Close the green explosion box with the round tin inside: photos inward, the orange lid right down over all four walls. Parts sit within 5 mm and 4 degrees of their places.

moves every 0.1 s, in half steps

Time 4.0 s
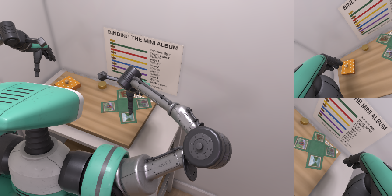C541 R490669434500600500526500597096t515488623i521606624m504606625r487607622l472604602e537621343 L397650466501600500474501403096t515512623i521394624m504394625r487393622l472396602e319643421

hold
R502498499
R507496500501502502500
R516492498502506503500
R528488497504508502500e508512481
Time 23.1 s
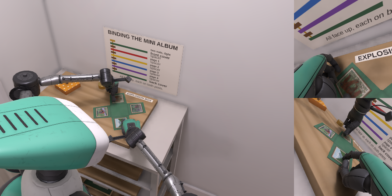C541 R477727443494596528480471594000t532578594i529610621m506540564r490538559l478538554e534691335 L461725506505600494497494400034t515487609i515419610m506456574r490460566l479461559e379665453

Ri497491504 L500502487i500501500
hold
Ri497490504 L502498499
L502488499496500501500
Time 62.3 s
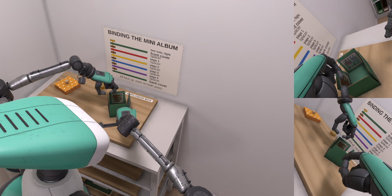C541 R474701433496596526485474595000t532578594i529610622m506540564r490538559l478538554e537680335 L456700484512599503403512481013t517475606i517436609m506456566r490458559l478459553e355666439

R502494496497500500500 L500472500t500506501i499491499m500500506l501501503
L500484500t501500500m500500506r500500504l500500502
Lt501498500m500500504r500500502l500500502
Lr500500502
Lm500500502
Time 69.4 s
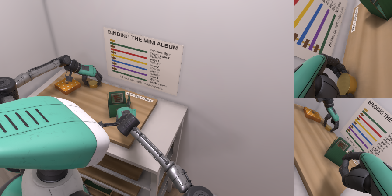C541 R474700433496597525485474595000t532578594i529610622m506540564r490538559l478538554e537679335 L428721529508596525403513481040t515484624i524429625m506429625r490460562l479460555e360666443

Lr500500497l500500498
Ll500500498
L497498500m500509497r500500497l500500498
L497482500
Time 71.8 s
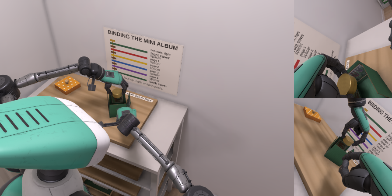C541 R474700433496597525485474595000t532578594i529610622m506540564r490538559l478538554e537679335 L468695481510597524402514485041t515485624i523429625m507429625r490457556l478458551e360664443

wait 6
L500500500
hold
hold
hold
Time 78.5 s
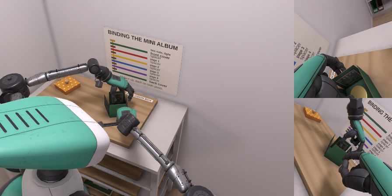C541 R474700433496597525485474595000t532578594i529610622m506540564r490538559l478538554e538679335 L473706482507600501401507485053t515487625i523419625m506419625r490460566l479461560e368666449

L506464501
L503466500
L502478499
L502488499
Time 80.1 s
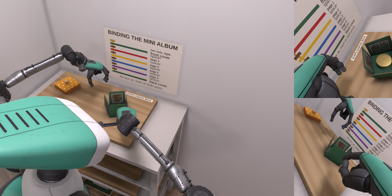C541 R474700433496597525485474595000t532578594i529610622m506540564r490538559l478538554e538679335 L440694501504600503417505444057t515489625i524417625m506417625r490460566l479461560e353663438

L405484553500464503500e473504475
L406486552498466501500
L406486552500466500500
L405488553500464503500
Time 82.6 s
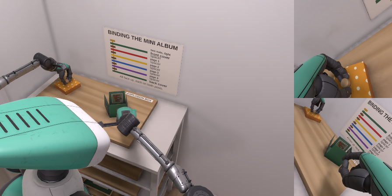C541 R474700433496597525485474595000t532578594i529610622m506540564r490538559l478538554e538679335 L392714526501600503463503407016t515470626i524439626m507439626r490460566l479461560e344663427

L500502500t501494498i499503499m500503499r500500499
Lt501488495i499507497m499506497r500500497l500500497
Lt502481494i498508497m499507496l501500497
Lr500500497
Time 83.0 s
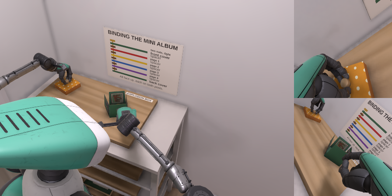C541 R474700433496597525485474595000t532578594i529610622m506540564r490538559l478538554e538679335 L392714526501600503463503407014t515469624i524440625m506441625r490460564l479461557e344663428

Li499509497m500507497r500500497l501499498
Ll501500498
Lr500500497l500500498
Li498509497r500500497l500500498
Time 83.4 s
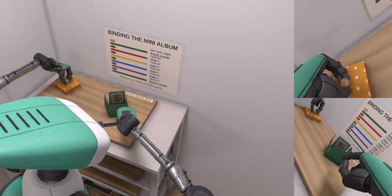C541 R474700433496597525485474595000t532578594i529610622m506540564r490538559l478538554e538679335 L392714526501600503463503407014t515469624i525440625m506441625r491460561l479460555e344663428

hold
L500496500r499499497l500499498
L500480500
L500460500500502500500
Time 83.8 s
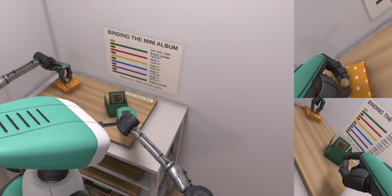C541 R474701433496597525485474595000t532578594i529610622m506540564r490538559l478538554e538679335 L393712526501600503463503407014t515469624i524440625m506441625r490459558l479459553e344663428

L502434499499506498500r500499498l500499498e501506502
L505416496498510497500
L525418483499514496500
L547438469498520494500r500498499
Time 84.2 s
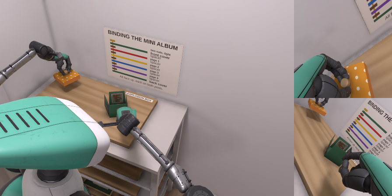C541 R474700433496597525485474595000t532578594i529610622m506540564r490538559l478538554e538679335 L396697524503600502456503410014t515469624i524440625m506441625r490458556l478458551e344664428

L565462460498524491500
L574480456498524491500
L576488452497522492500
L576490452497522492500
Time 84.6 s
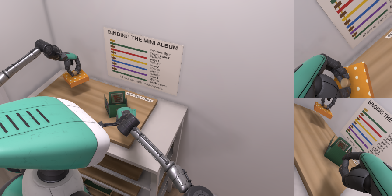C541 R474700433496597525485474595000t532578594i529610622m506540564r490538559l478538554e538679335 L411692514509600499442505419014t515469624i524440625m506441625r490457556l478458551e345664429

L576490452496522491500
L576490452497524490500
L575490453498524491500
L576490454498522491500
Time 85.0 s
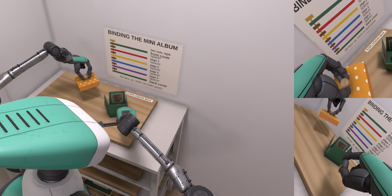C541 R474700433496597525485474595000t532578594i529610622m506540564r490538559l478538554e538679335 L427690504515599496429507430014t515469624i524440625m506441625r490457556l478458551e346664430

L578490453497522492500
L576490452497524492500
L576490452496524491500
L576490454497522490500
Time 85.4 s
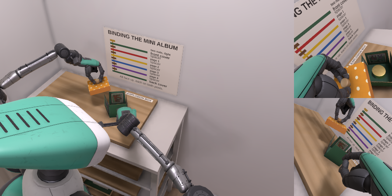C541 R474700433496597525485474595000t532578594i529610622m506540564r490538559l478538554e538679335 L444689494519598490419510442014t515469624i524440625m506441625r490457556l478458551e350664435

L574490456498522491500
L568492458497520492500
L551494468498516494500
L533496480499510496500
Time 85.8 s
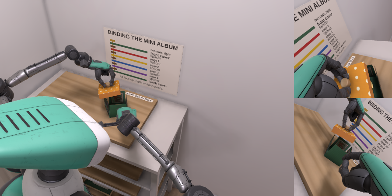C541 R474700433496597525485474595000t532578594i529610622m506540564r490538559l478538554e538679335 L457687487522597487413513453014t515469624i524440625m506441625r490457556l478458551e355664439

L514496489
hold
hold
hold
L498514501497500500500
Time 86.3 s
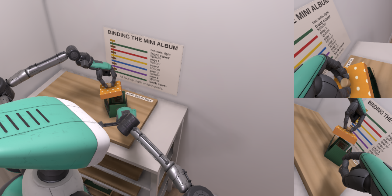C541 R474700433496597525485474595000t532578594i529610622m506540564r490538559l478538554e538679335 L458687486523596486413514453014t515469624i524440625m506441625r490457556l478458551e356664440

L495528504496498501500
L495532504496498501500
L500524500
L512514493
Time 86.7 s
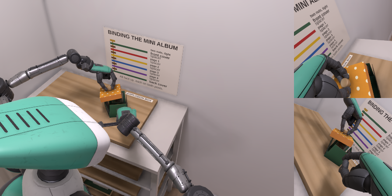C541 R474700433496597525485474595000t532578594i529610622m506540564r490538559l478538554e538679335 L457693486523596484413512452014t515469624i524440625m506441625r490457556l478458551e355664440

L524504489
L532500486
L533498484
L529498485
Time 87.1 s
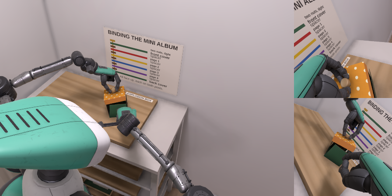C541 R474700433496597525485474595000t532578594i529610622m506540564r490538559l478538554e538679335 L463693484522596484413512453014t515469624i524440625m506441625r490457556l478458551e358664442

L525500486501500502500
L517506489507500510500
L516510491515500519500
L514512489519500525500
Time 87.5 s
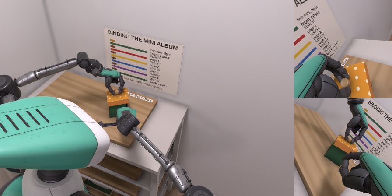C541 R474700433496597525485474595000t532578594i529610622m506540564r490538559l478538554e538679335 L467695481516598489412509453014t515469624i524440625m506441625r490457556l478458551e361665445

L514514489521500527500i498510497e530496523
L505514496515500519500e520496513
L494510502507500510500e505496504
L490508503
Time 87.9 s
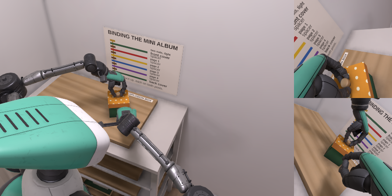C541 R474701433496597525485474595000t532578594i529610622m506540564r490538559l478538554e537679335 L468698481502600498411501454014t515469624i524440626m506441625r490457556l478458551e365664447

L495502504501500502500
L500500500
hold
hold
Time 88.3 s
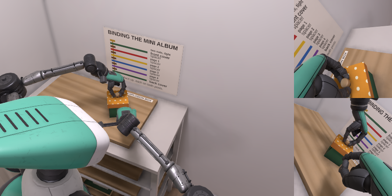C541 R474700433496597525485474595000t532578594i529610622m506540564r490538559l478538554e537679335 L467698481501600499411501454014t515469624i524440626m506441625r490457556l478458551e365664447

hold
L500500500499500498500
L499504498499500496500
L497508500499500496500
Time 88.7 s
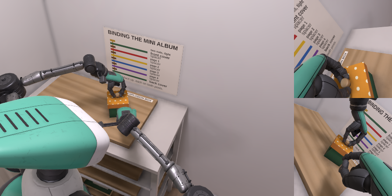C541 R474700433496597525485474595000t532578594i529610622m506540564r490538559l478538554e537679335 L467699481503600499411502454014t515469624i524440626m506441625r490457556l478458551e365664447

L497510500
L499510498
L500498500
L500498500
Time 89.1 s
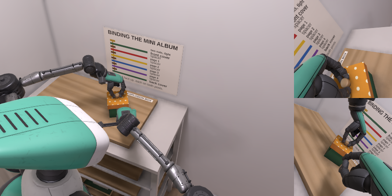C541 R474700433496597525485474595000t532578594i529610622m506540564r490538559l478538554e537679335 L467699481504600498411503454014t515469624i524440626m506441625r490457556l478458551e364664446

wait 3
Lt503483495i498511496m500506498
Lt502487496i498508497m500505498
Lt501496499i499503499m500502499
Lt500501500i500499500m500499500
Lt500501500i500498500
Lt500501500i500498500m500498500
Lt500502500i500498500m500497500
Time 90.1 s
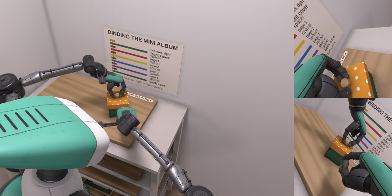C541 R474700433496597525485474595000t532578594i529610622m506540564r490538559l478538554e537679335 L467699481504600498411502454018t515472624i524438626m506439625r490457556l478458551e364664446

Lt500505500i500493500m500493500r500501501l500501501
Lt500508500i500490500m500491500r500501502
Lt500505500i500492500r500502506l501502505
Lr500501504l501501504
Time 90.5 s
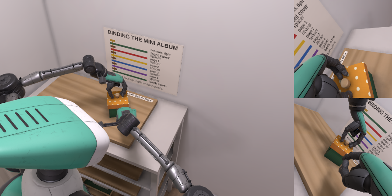C541 R474700433496597525485474595000t532578594i529610622m506540564r490538559l478538554e537679335 L467699481504600498411502454034t515478624i524429626m506430625r490459559l478460554e364664446

Lm500498500r500503505
Lr500501505l500501505
L499496498
L499482498r500499503
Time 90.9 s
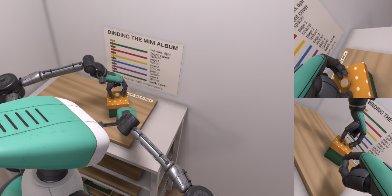C541 R474700433496597525485474595000t532578594i529610622m506540564r490538559l478538554e537679335 L467699481504600498411502454035t515478624i524429626m506428625r490460565l478461559e364664446

L499466498
L495450496
L487444493500500497500
L460448480502500493500
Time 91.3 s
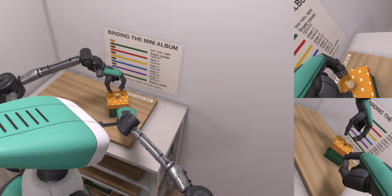C541 R474700433496597525485474595000t532578594i529610622m506540564r490538559l478538554e537679335 L465689480505600499411504454035t515478624i524429626m506428625r490460566l478461560e364663446

L433460468504500489500
L416466459506500488500
L414470457506502488500
L422474461506502488500e432512421
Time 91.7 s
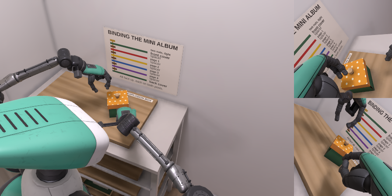C541 R474700433496597525485474595000t532578594i529610622m506540564r490538559l478538554e537679335 L449682472514599503412514454035t515478624i524429626m506428625r490460566l478461560e348663433

L434480467504500489500
L455486477502500493500
L472492486500500497500
L487496493
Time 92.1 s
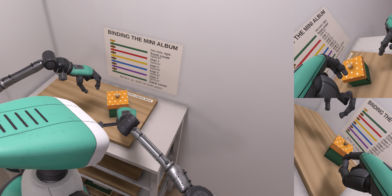C541 R474700433496597525485474595000t532578594i529610622m506540564r490538559l478538554e537679335 L440679468518598506413519454035t515478624i524429626m506428625r490460566l478461560e340666421

L496500498
hold
hold
hold
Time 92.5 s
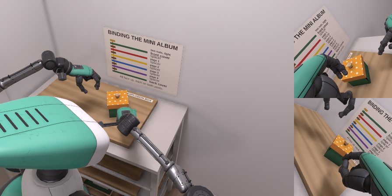C541 R474700433496597525485474595000t532578594i529610622m506540564r490538559l478538554e537679335 L440679468518598505413519454035t515478624i524429626m506428625r490460566l478461560e339666421

hold
hold
hold
hold
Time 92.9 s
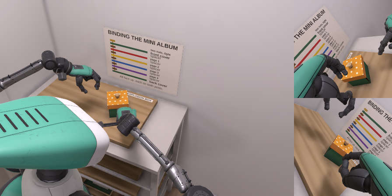C541 R474700433496597525485474595000t532578594i529610622m506540564r490538559l478538554e537679335 L440679468518598505413518454035t515478624i524429626m506428625r490460566l478461560e339666421

hold
hold
hold
hold
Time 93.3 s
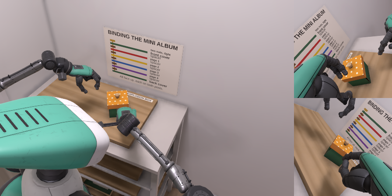C541 R474700433496597525485474595000t532578594i529610622m506540564r490538559l478538554e537679335 L440679468518598505413518454035t515478624i524429626m506428625r490460566l478461560e339666421

done
